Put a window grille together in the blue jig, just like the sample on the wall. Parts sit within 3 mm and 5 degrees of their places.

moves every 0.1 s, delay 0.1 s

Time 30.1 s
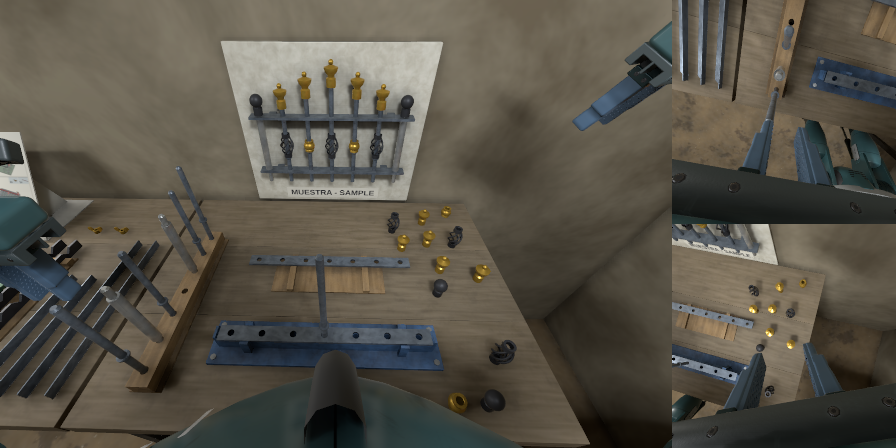C543 R594537346482591538591501542044e629517262 L414568292500600500600500499026e366536238 E500543

L494500499
hold
hold
hold
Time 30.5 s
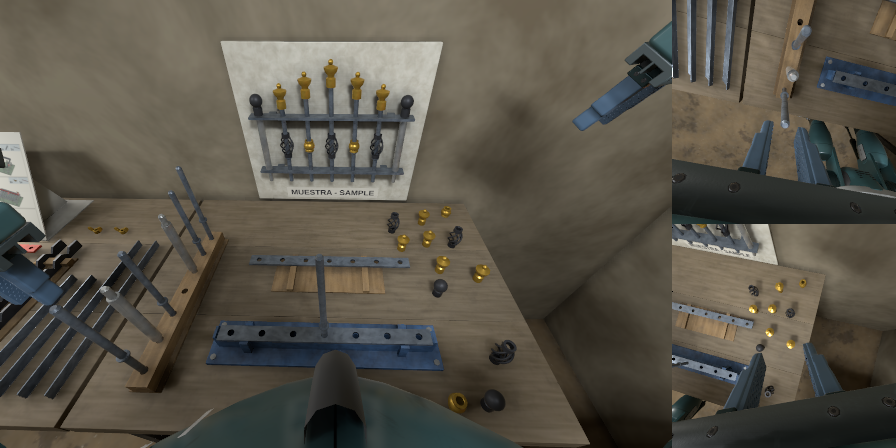C543 R594537346482591538591501542044e629517262 L412568291500600500600500498026e366537237 E500543

hold
L500502500
L500508501
L500515501
L500522500
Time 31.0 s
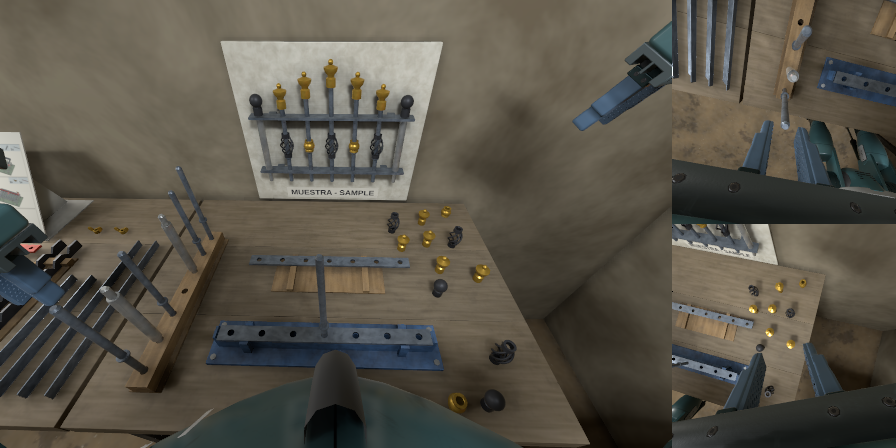C543 R594537346482591538591501542044e629517262 L412571292500600500600500498026e366538236 E500543

L500526500
L501522500
L501515501
L500508501
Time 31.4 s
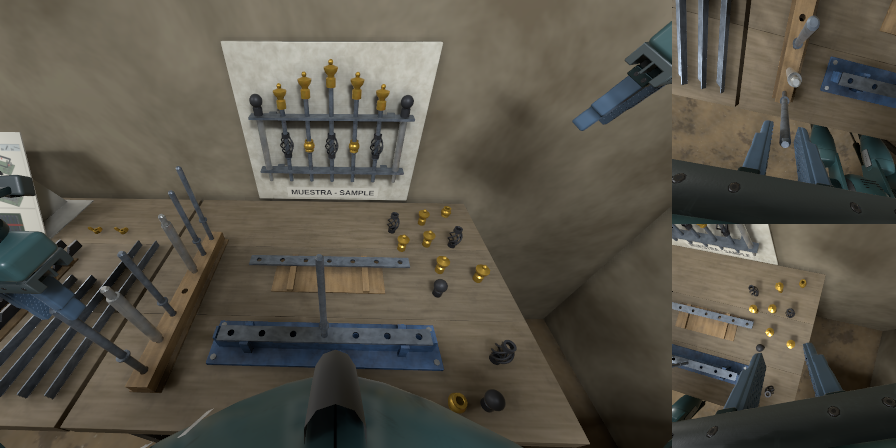C543 R594537346482591538591500542044e629517262 L412580292500600500600500498026e366540234 E500543

L500503500
hold
hold
L500500500500500500475
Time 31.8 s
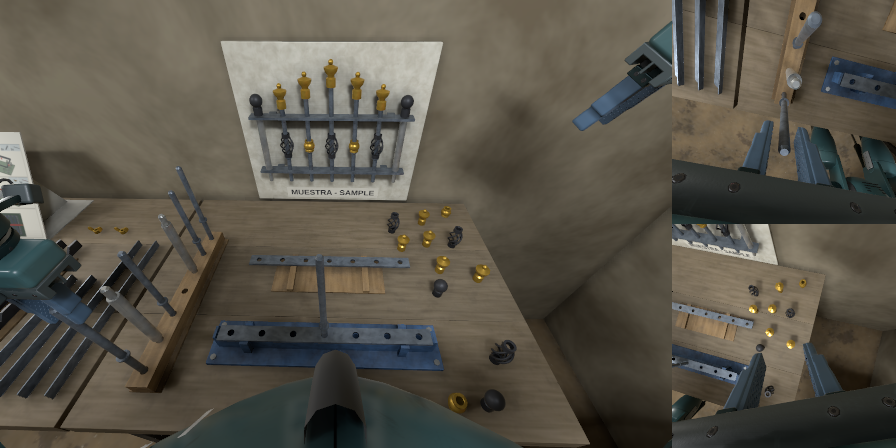C543 R594537346482591538591501542044e628517262 L412581292500600500600500498026e366540234 E500543

hold
hold
hold
hold
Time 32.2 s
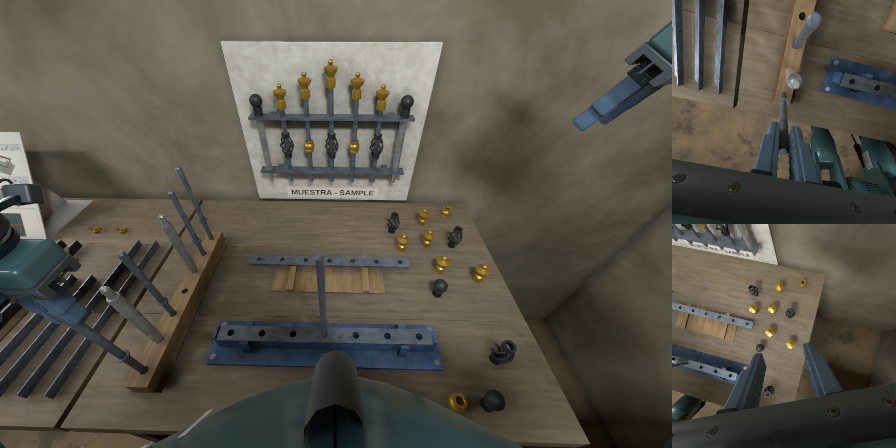C543 R594537346482591538591501542044e629517262 L412581292500600500600500498012e366540234 E500543

hold
L500498500
L500490500
L500480500
L501467501
L505459502
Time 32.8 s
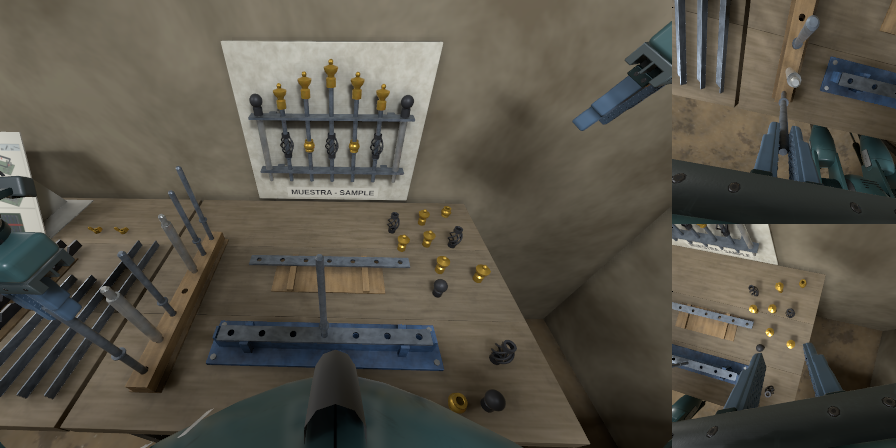C543 R594537346482591538591500542044e629517262 L412576292500600500600500498012e366538236 E500543

L520462507
L537473513e507458535
L548486517e513451540
L552495519e520451543
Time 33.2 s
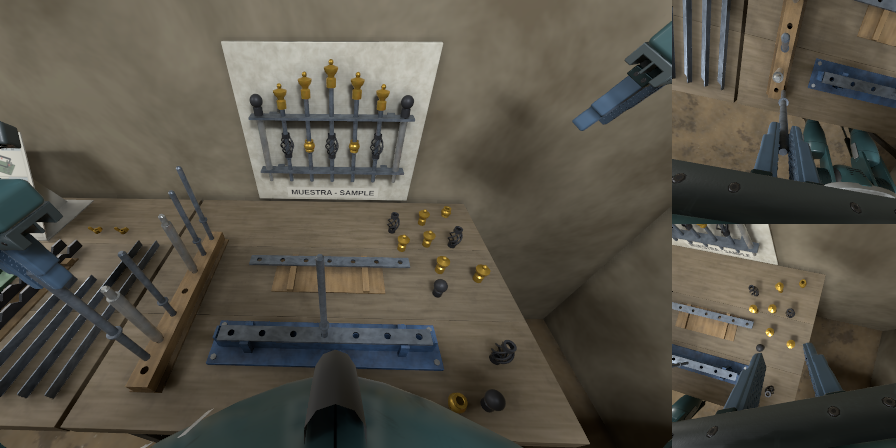C543 R594537346482591538591500542044e629517262 L422562296500600500600500498012e369522249 E500543

L554500519e526457546
L555501519500500499500e531462546
L554500519e536467545
L554500519e540472543
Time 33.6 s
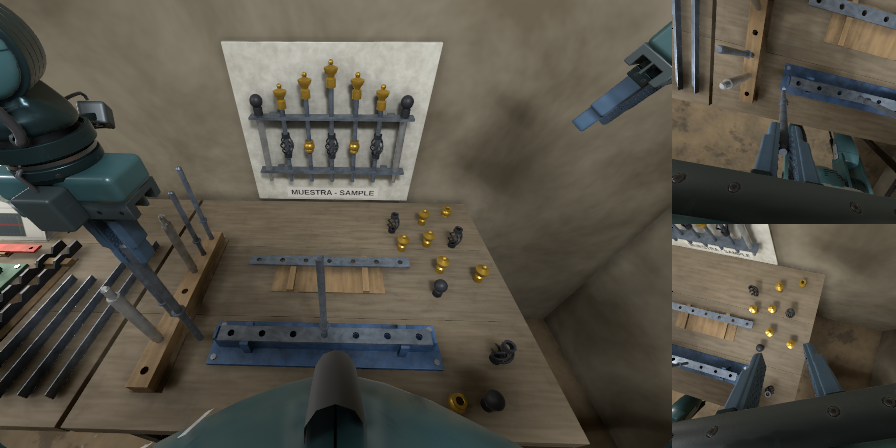C543 R594537346482591538591500542044e629517262 L445562304500600500600500498012e382506269 E500543

L554500519e544477541
L554501520e546481538
L554500520e548485535
L554500518e549490531
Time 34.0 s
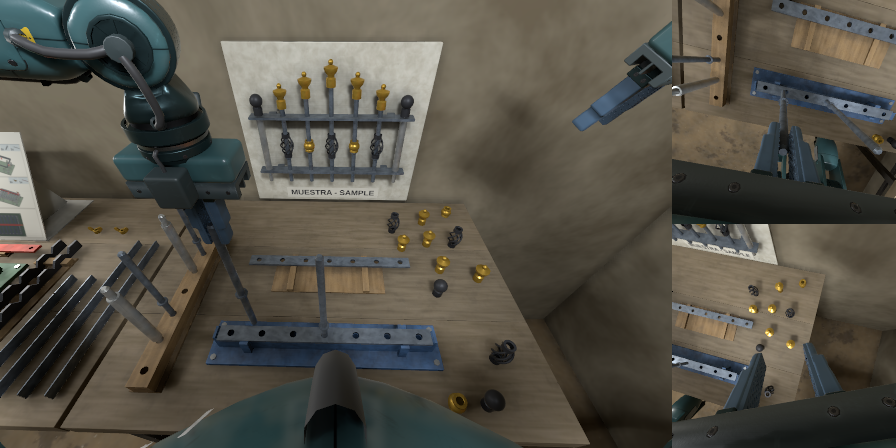C543 R594537346482591538591500542044e629517262 L467562312499600500600501498012e401497285 E500543

L555501516e550493528
L554502513e550496524
L550503508500500499500e546498519
L542504504e539501514
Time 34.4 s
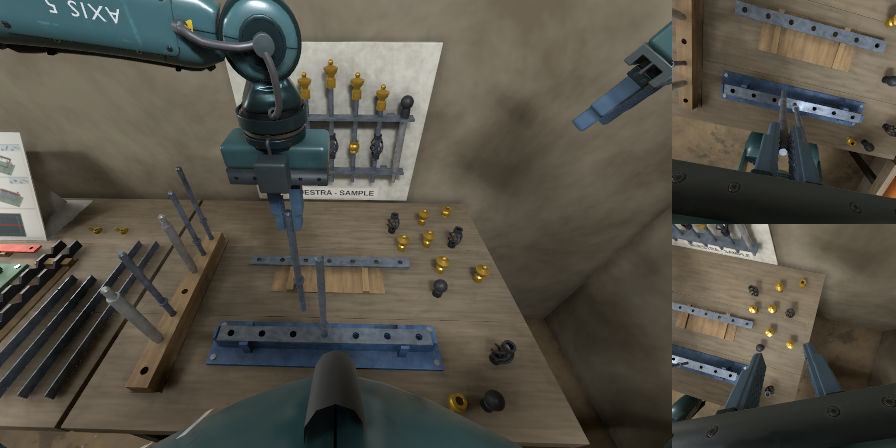C543 R594537346482591538591500542044e629517262 L490563318499600500600501498012e422495295 E500543

L530503502e528501509
L520502501e519501505
L510501501
hold
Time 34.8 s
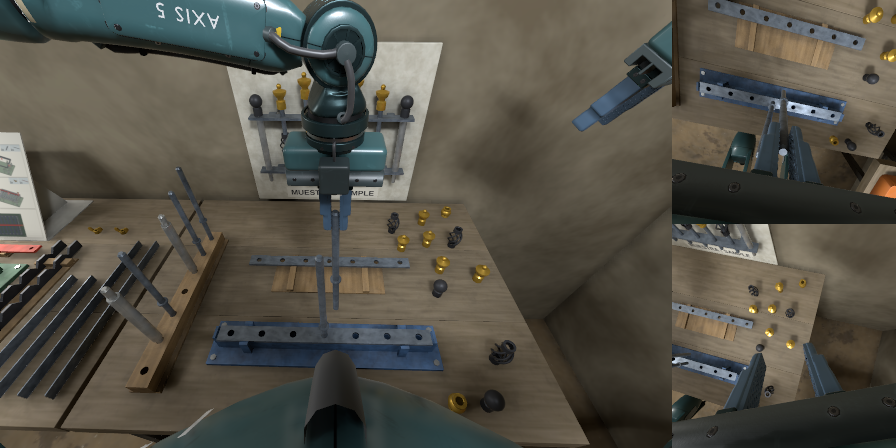C543 R594537346482591538591500542044e629517262 L501564319500600500600500499012e431495298 E500543

hold
hold
L505500493
L510500486
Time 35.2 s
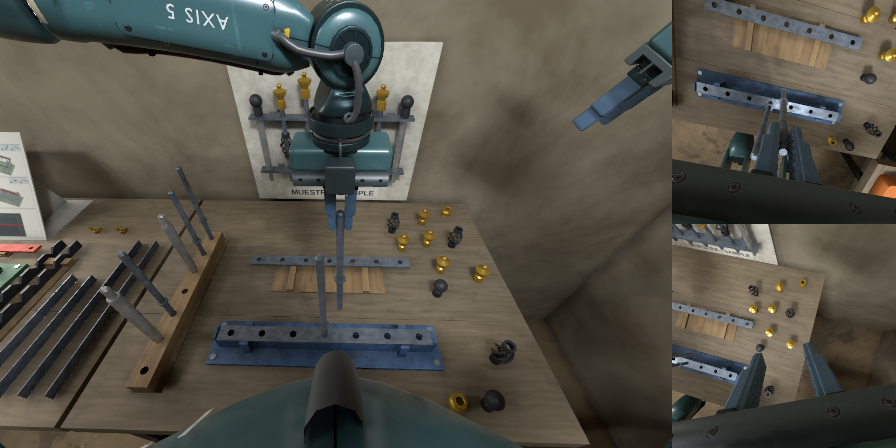C543 R594537346482591538591500542044e629517262 L502564318500600500600500499012e431495298 E500543

L516501479
L518502477
L514506481
L508508489
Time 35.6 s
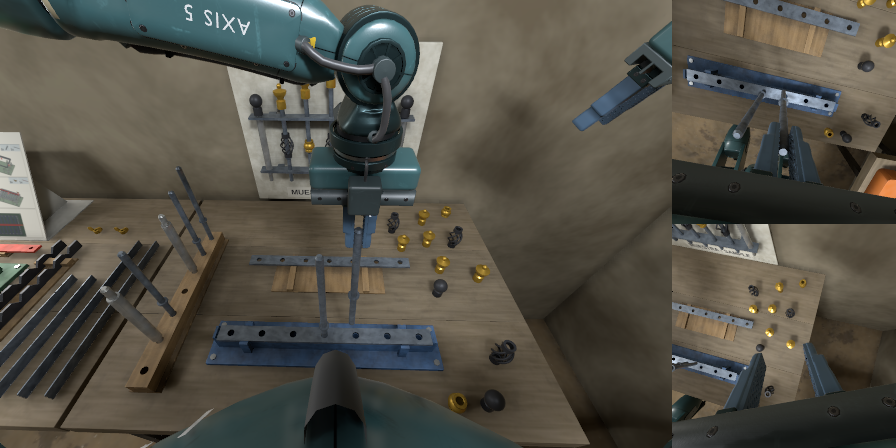C543 R594537346482591538591501542044e628517262 L509566310500600500600500498012e437494298 E500543

L504508495
L501506497
hold
hold
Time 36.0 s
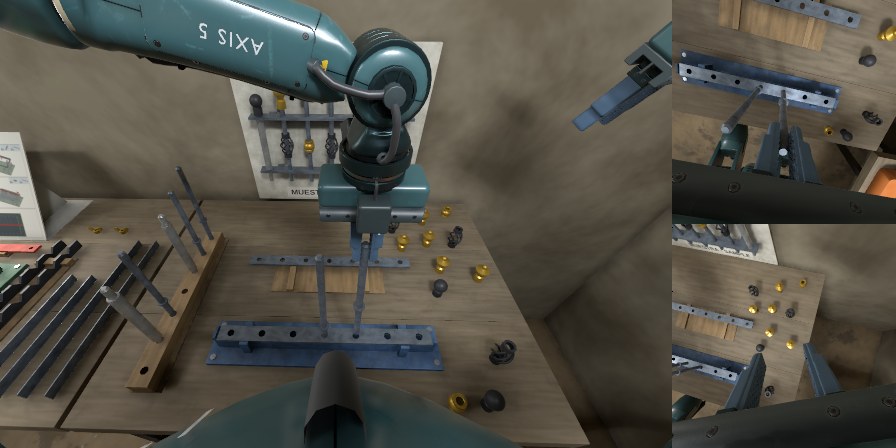C543 R594537346482591538591501542044e629517262 L510568308500600500600500498012e438494298 E500543

hold
L500500500
L500502499
L500504499
L500504499
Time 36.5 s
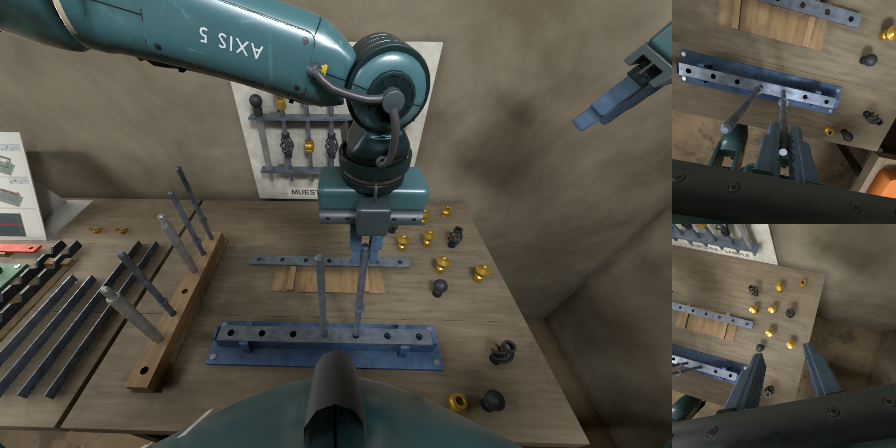C543 R594537346482591538591501542044e629517262 L510569308500600500600500499012e438494299 E500543

L500504499
L500505499
L500505500
L500505500
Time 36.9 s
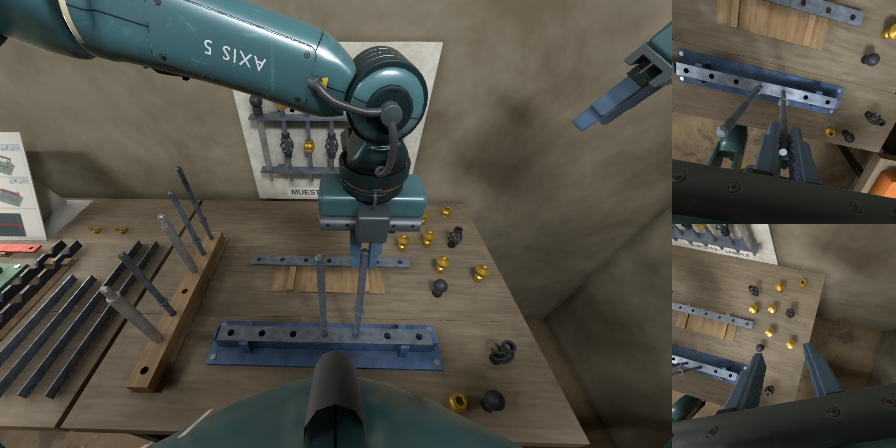C543 R594537346482591538591501542044e629517262 L510572308500600500600500498012e438495299 E500543

L500505500
L500505500
L500505500
L500505500
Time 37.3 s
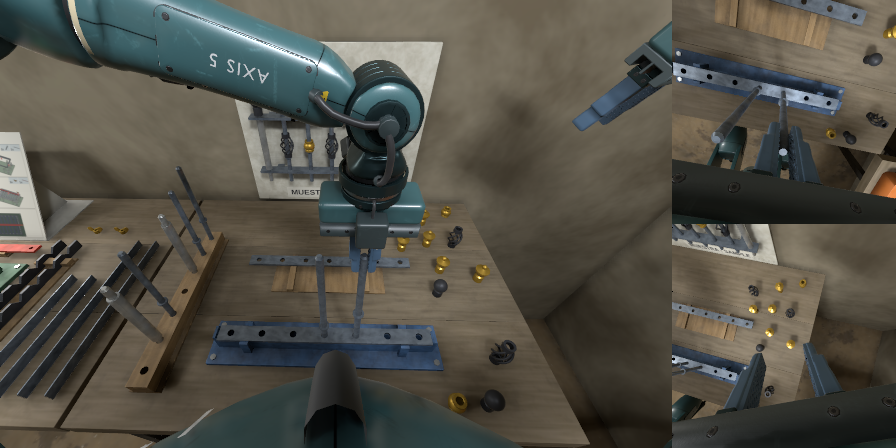C543 R594537346482591538591501542044e629517262 L510574308500600500600500498012e439496300 E500543

L500505500
L500505500
L500505500
L500505500
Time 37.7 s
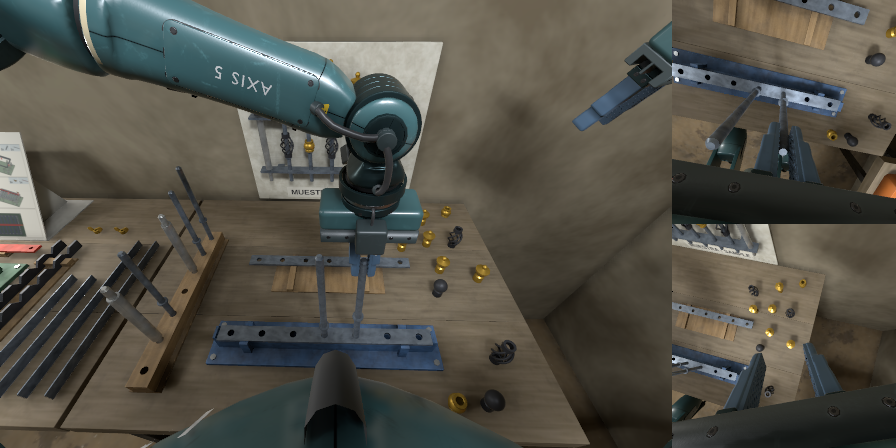C543 R594537346482591538591501542044e629517262 L510577308500600500600500498012e439497300 E500543

L500505500
L500505500
L500505500
L500505500
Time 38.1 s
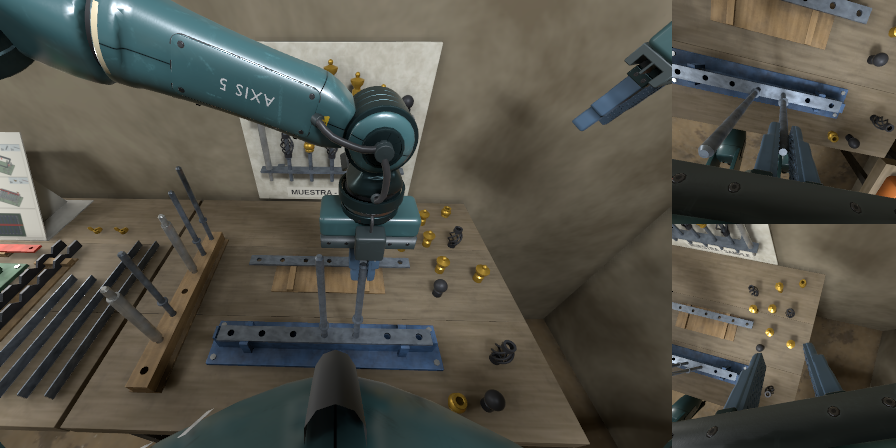C543 R594537346482591538591501542044e629517262 L510579308500600500600500498012e440498301 E500543

L500504500
L500504500
hold
L500502500
hold
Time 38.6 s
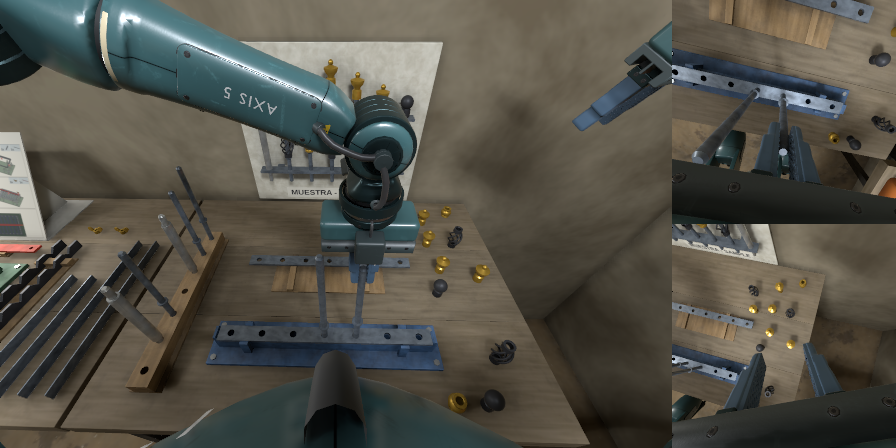C543 R594537346482591538591501542044e629517262 L510580308500600500600500498012e440499301 E500543

hold
L500499500
hold
hold
hold
L500500500500500500515
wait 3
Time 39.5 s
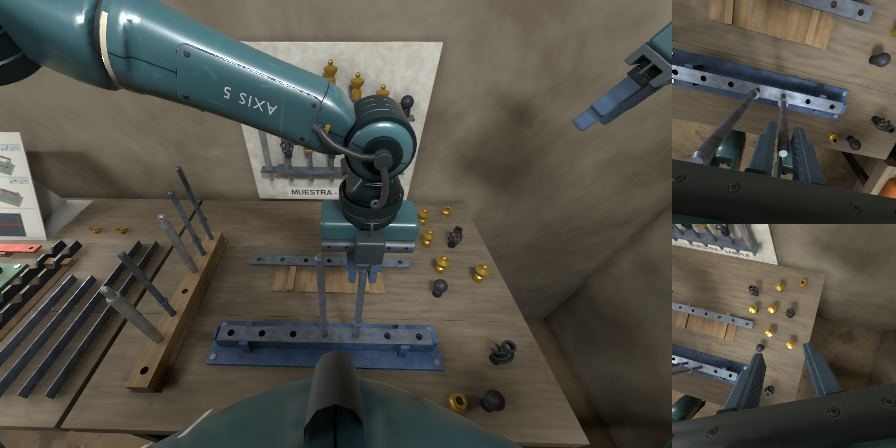C543 R594537346482591538591501542044e629517262 L510580308500600500600500498027e440499301 E500543

L500497500
L500490500
L499480501
L495470503
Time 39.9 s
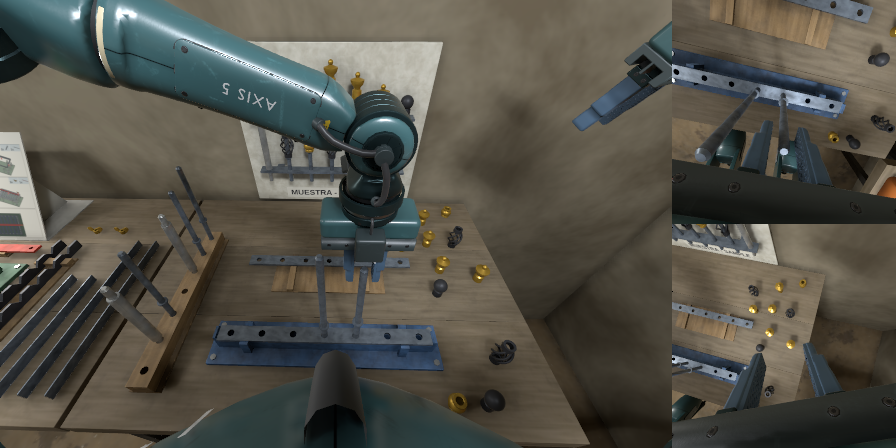C543 R594537346482591538591501542044e629517262 L510578308500600500600500498027e439497300 E500543

L487468509
L472480520
L460493529
L455500532
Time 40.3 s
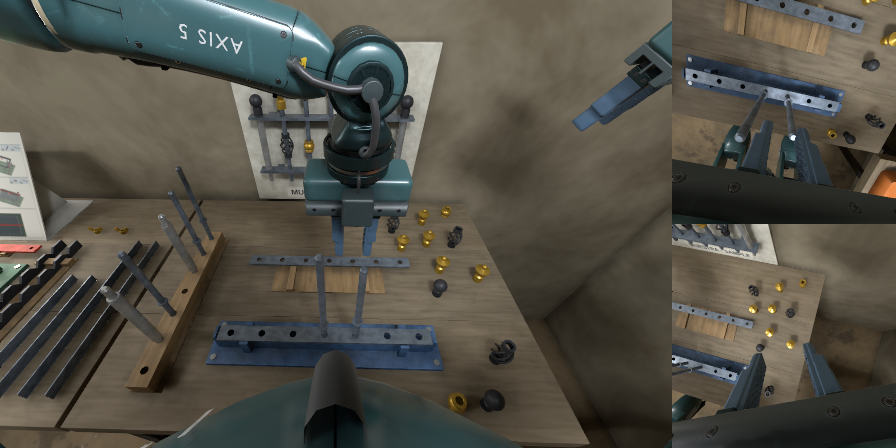C543 R594537346482591538591501542044e628517262 L502567314500600500600500498027e428496298 E500543

L455501532
L456501532
L456500532
L455500533e475507492
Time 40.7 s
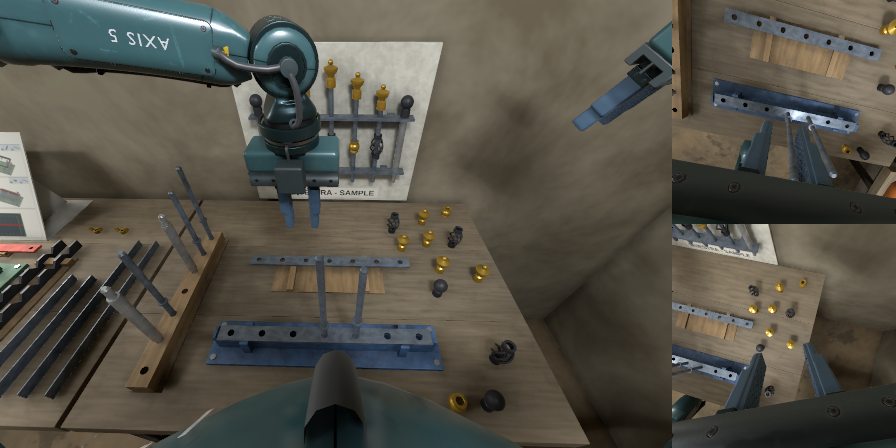C543 R594537346482591538591501542044e629517262 L483568327500600500600500498027e414501296 E500543

L455500532
L456500532
L456501532
L455501532
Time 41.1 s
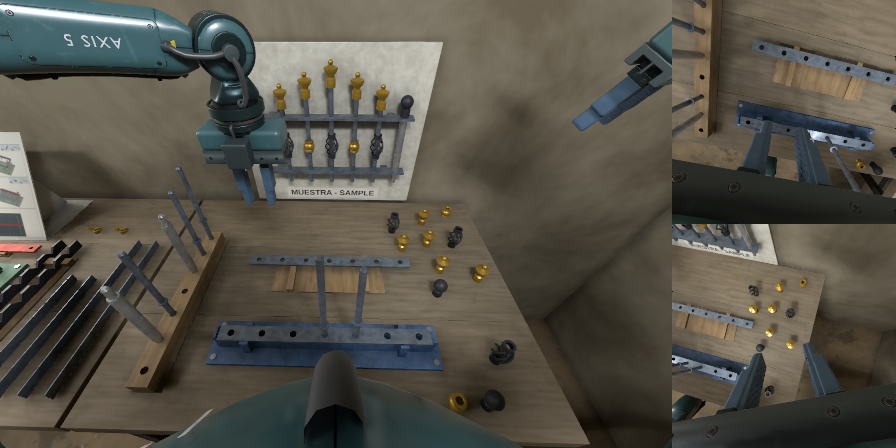C543 R594537346482591538591501542044e629517262 L464568341500600499600500498027e405505293 E500543

L456501532
L456500532
L456501532
L456500532
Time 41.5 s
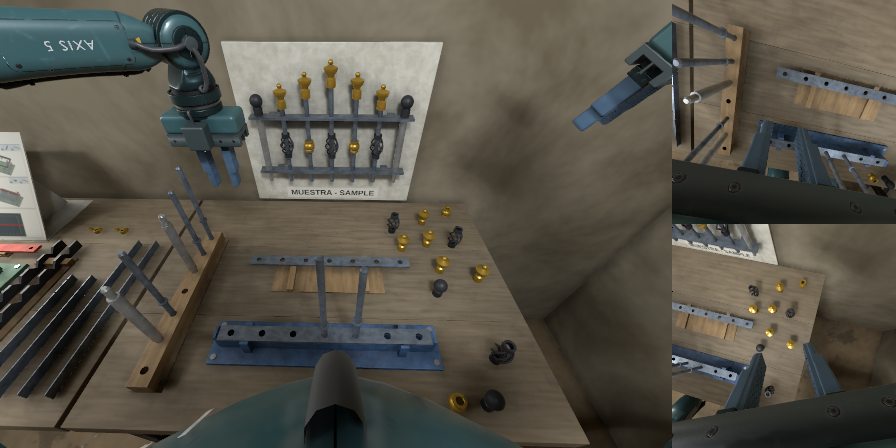C543 R594537346482591538591501542044e629517262 L444568354500600499600500498027e401510293 E500543

L456501532
L456500533
L458501531
L463501527
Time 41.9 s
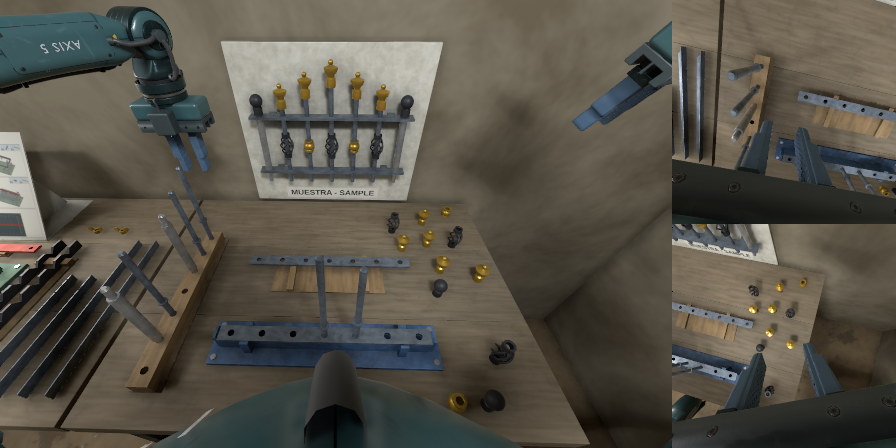C543 R594537346482591538591500542044e629517262 L426568367501600499600499498027e404514297 E500543

L471501522
L480500516
L488500510
L495500504
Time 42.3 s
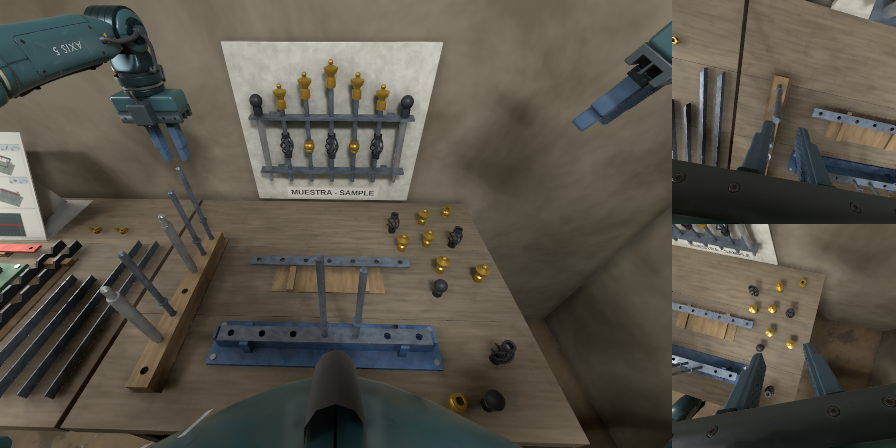C543 R594537346482591538591500542044e629517262 L414569375500600499600500498027e410518301 E500543

hold
hold
L499507501
L499515501
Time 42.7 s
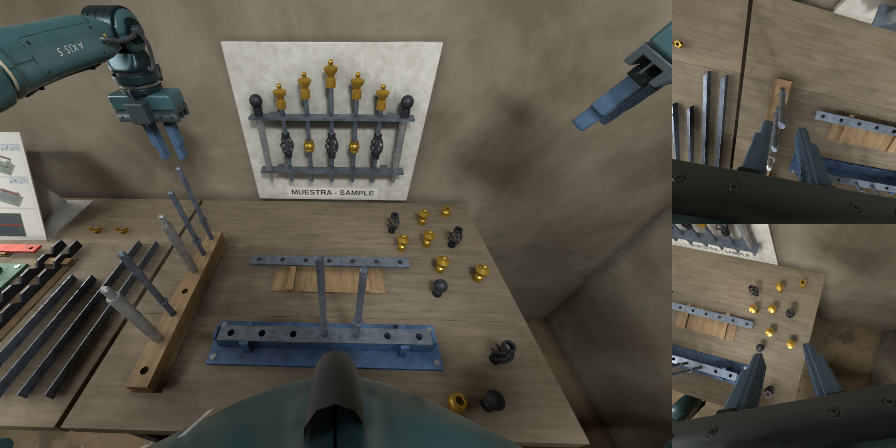C543 R594537346482591538591501542044e629517262 L413569376500600500600500498027e410518301 E500543

L499523500
L499526500
L499522499
L499515500
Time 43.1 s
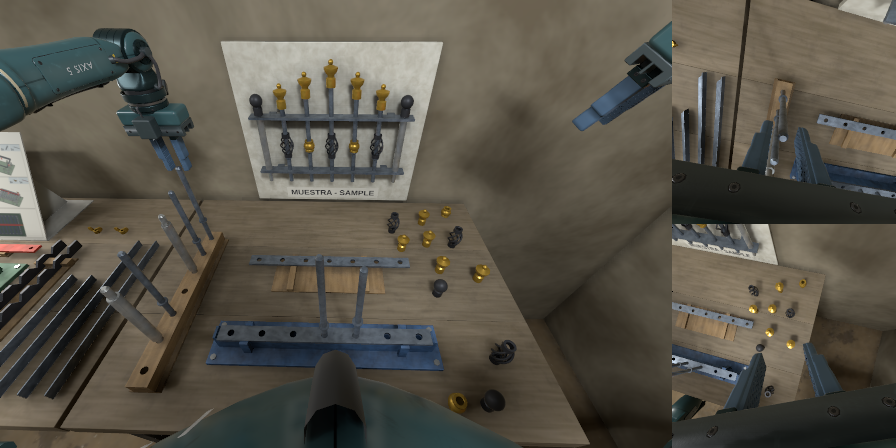C543 R594537346482591538591501542044e629517262 L413578376500600499600500498027e408523301 E500543

L500507500
hold
L500500500
hold
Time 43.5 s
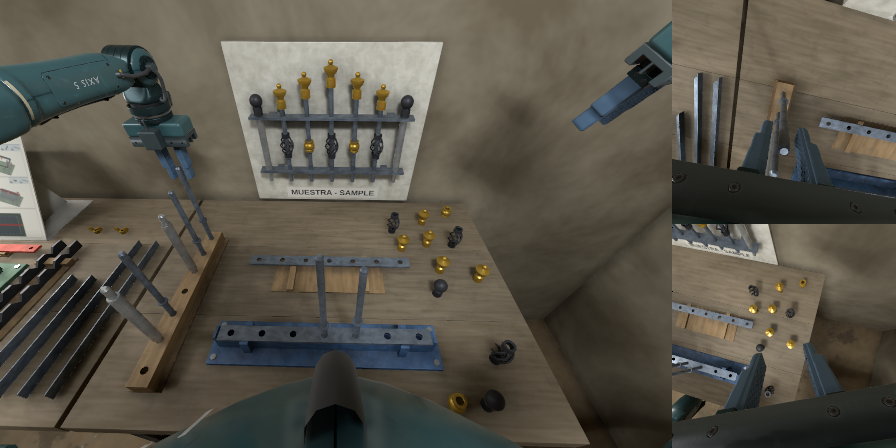C543 R594537346482591538591501542044e629517262 L413581376500600500600500498027e407523301 E500543

L500500500501500500474
L500500500e499496499
L500500500500500500500
hold
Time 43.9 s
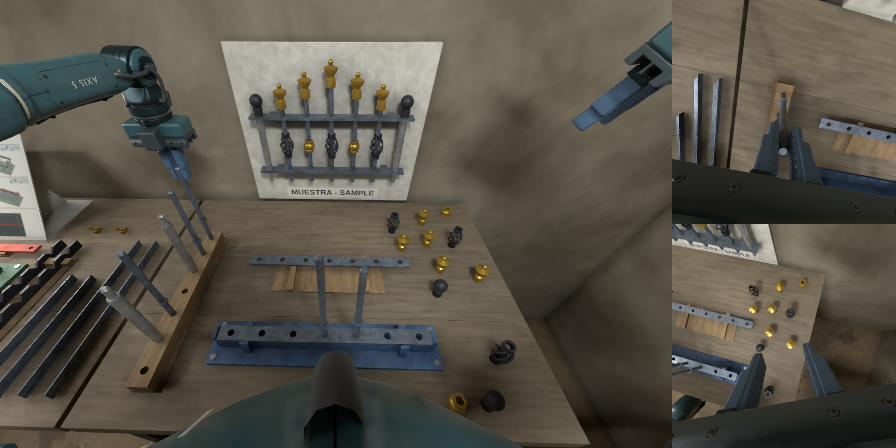C543 R594537346482591538591501542044e629517262 L413581376500600500600500498012e407522301 E500543

L500498500
L500490500
L500480500
L501467499
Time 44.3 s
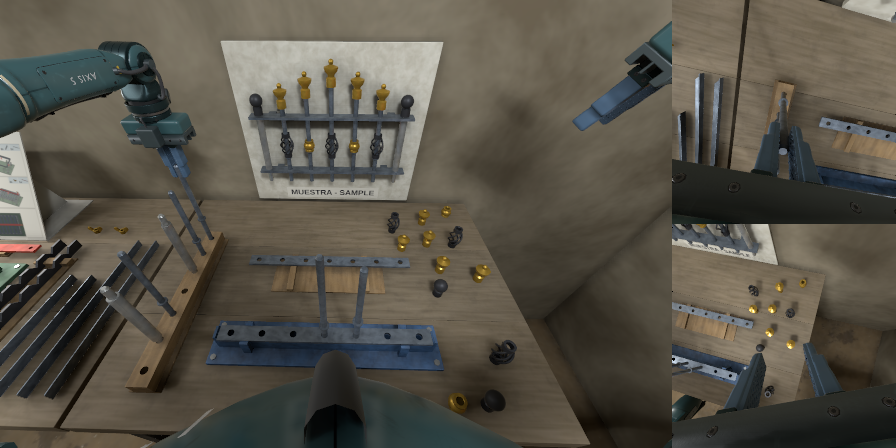C543 R594537346482591538591500542044e629517262 L413577376500600500600500498012e408521301 E500543

L504459496
L515462485
L527473473
L535487465
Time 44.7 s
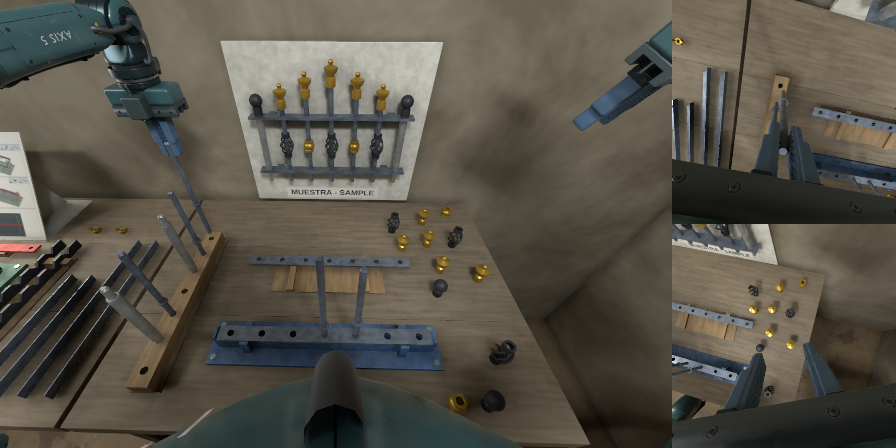C543 R594537346482591538591501542044e628517262 L419563370500600500600500498012e404513296 E500543

L538496462
L540501460e485488483
L540501460e490489487
L540501460e493490489
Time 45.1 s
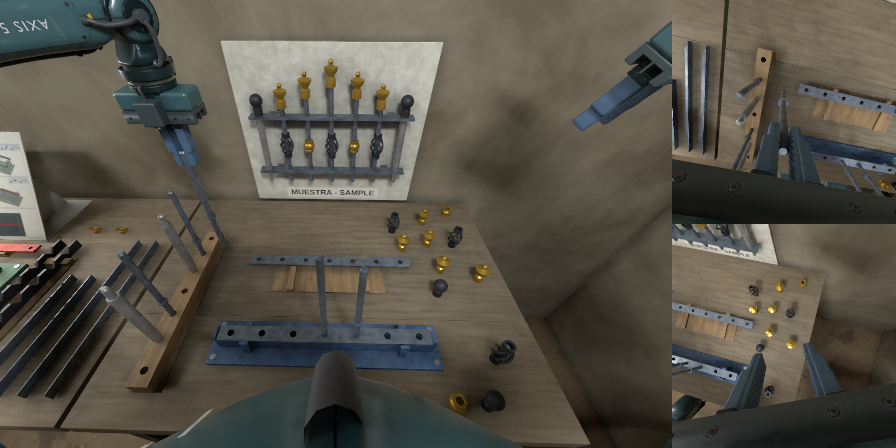C543 R594537346482591538591501542044e629517262 L435563354500600501600500498012e398507289 E500543

L539501461
L540502460
L540501460
L540501461
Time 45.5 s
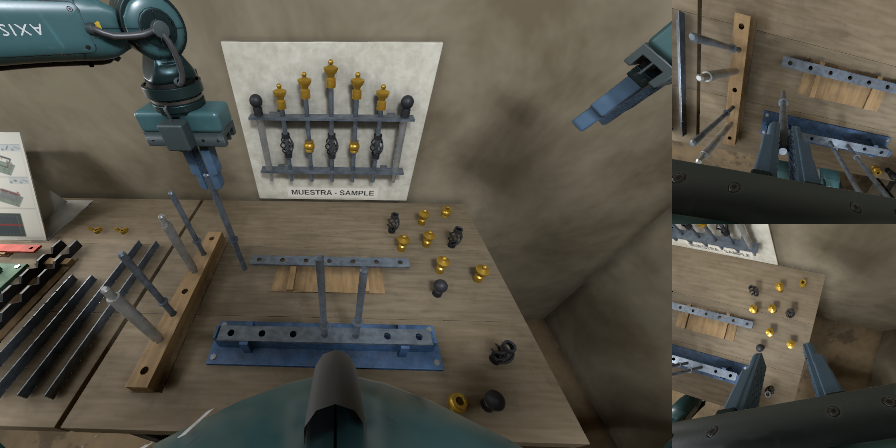C543 R594537346482591538591501542044e629517262 L452563338500600500600500498012e397504286 E500543

L539501462
L534501466
L529501471e512489502
L522500479
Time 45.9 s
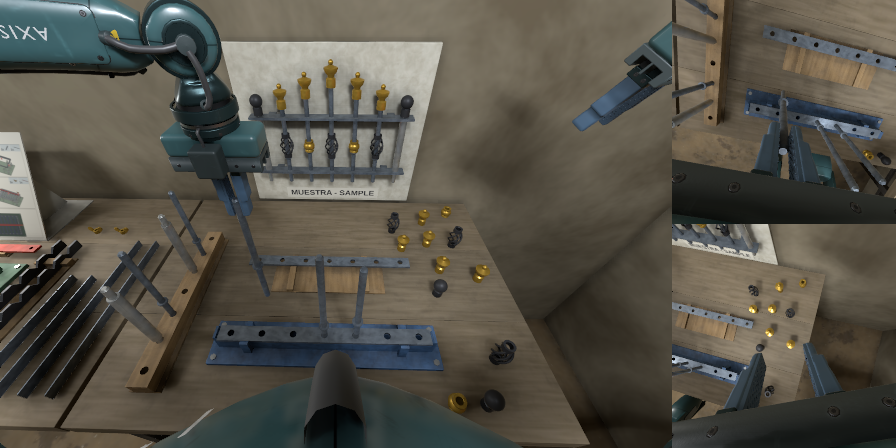C543 R594537346482591538591501542044e629517262 L467564323500600501600500498012e401500287 E500543

L514500486
L507499493
hold
hold
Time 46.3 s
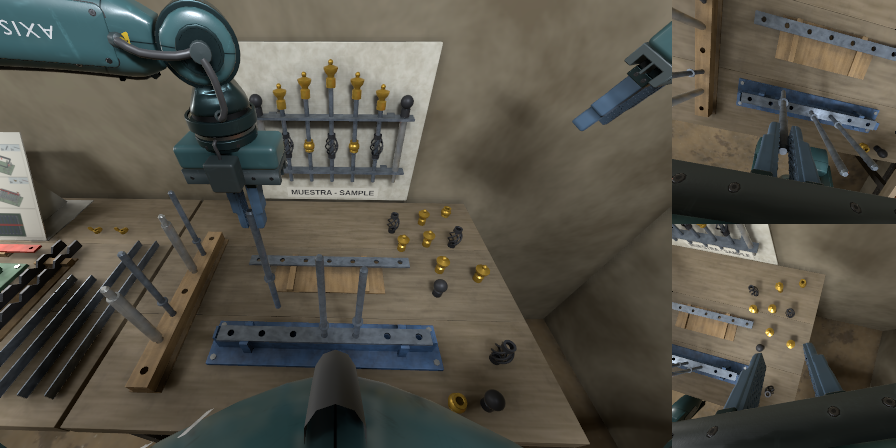C543 R594537346482591538591501542044e629517262 L471564320500600500600500498012e403499288 E500543

hold
L505500494
L510501487
L516500479
L518501476
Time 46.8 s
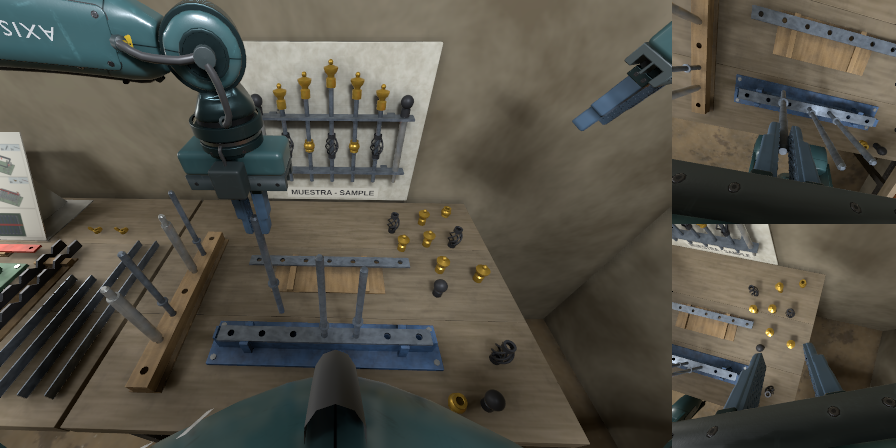C543 R594537346482591538591500542044e629517262 L474564315500600500600500498012e405497288 E500543

L514505481
L508509488499500500500
L503508494
L501505498
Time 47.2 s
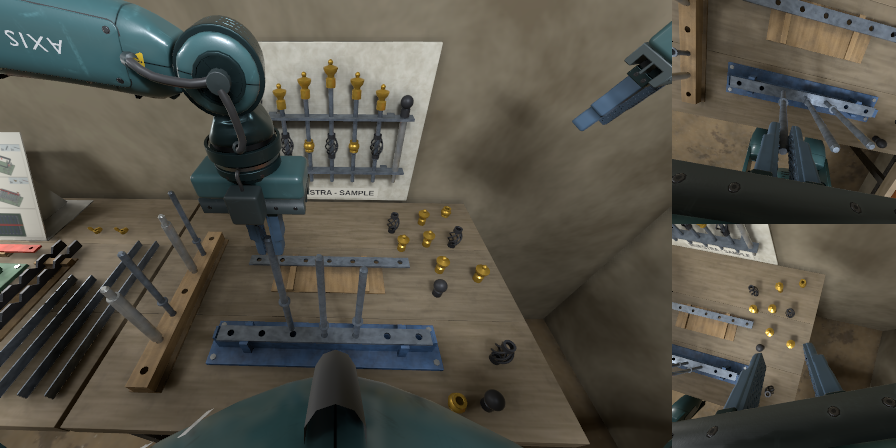C543 R594537346482591538591501542044e629517262 L479567309500600500600500498012e408497289 E500543

L500502499
hold
L500500500
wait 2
L500501500
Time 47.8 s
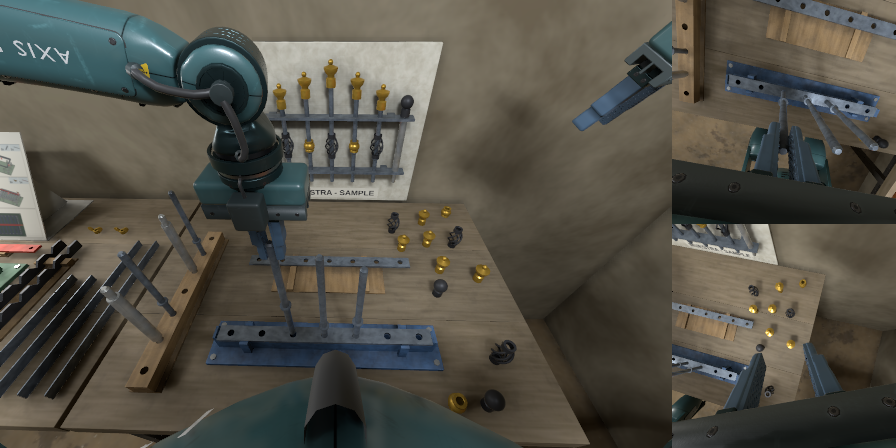C543 R594537346482591538591501542044e629517262 L479568309500600500600500498012e408497290 E500543

L501502500
L501504499
L500504499
L500504499
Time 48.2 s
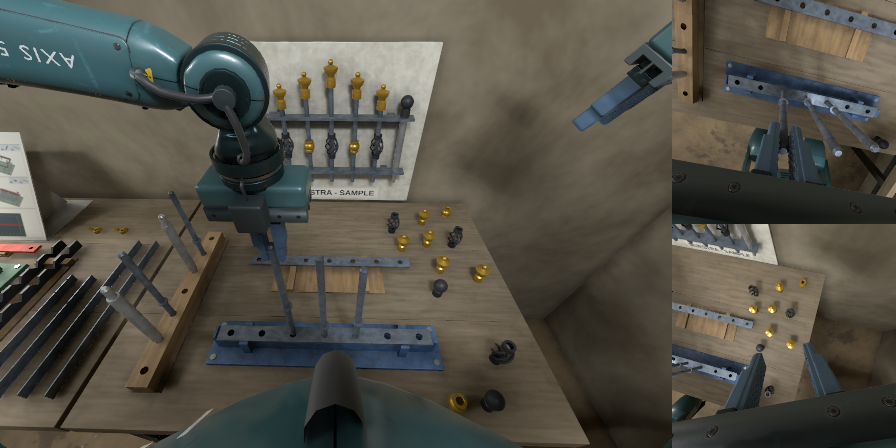C543 R594537346482591538591501542044e629517262 L479570309500600500600500498012e408497290 E500543

L500504499
L501504500
L500504500
L500505500
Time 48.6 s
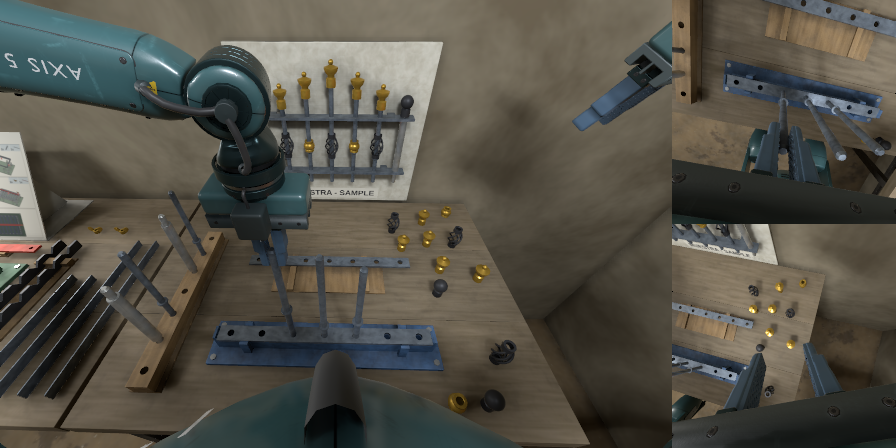C543 R594537346482591538591501542044e629517262 L479572309500600500600500498012e408498291 E500543

L500505500
L500505500
L500504500
L500504500
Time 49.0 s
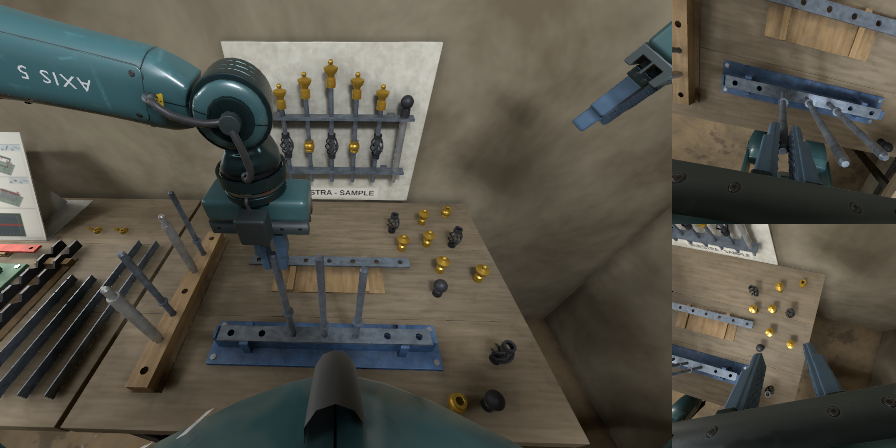C543 R594537346482591538591501542044e629517262 L479574309500600500600500498012e409499292 E500543

L500505500
L500505500e502499500
L500505500
L500504500
